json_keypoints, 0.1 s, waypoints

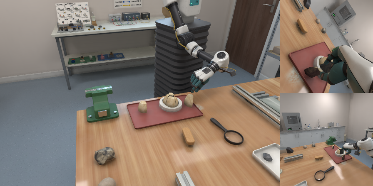R 474 -333 103, -19 -36 -91, 16 -93 33, 13, tips 15 27 124, 16 67 126, 6 43 74, -10 40 66, -22 39 59. Base. Camera 1084 -1055 660, -72 44 -54, 52 85 -2
{"arm": {"points": [497.3, -290.1, 212.5, 471.3, -317.3, 97.3, 476.7, -348.3, 108.2], "thumb": [15.3, 27.0, 124.4], "index": [15.5, 67.1, 125.5], "middle": [6.4, 43.4, 73.9], "ring": [-9.8, 40.3, 65.9], "little": [-21.7, 38.9, 59.2]}, "base": [0.0, 0.0, 0.000]}

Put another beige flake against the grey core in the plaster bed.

{"arm": {"points": [488.1, -302.8, 179.6, 461.7, -327.1, 63.5, 468.0, -363.4, 76.2], "thumb": [15.4, 23.7, 124.4], "index": [15.5, 70.3, 125.5], "middle": [6.2, 42.6, 73.1], "ring": [-9.9, 40.4, 66.1], "little": [-21.2, 39.2, 59.3]}, "base": [0.2, 0.1, 0.000]}
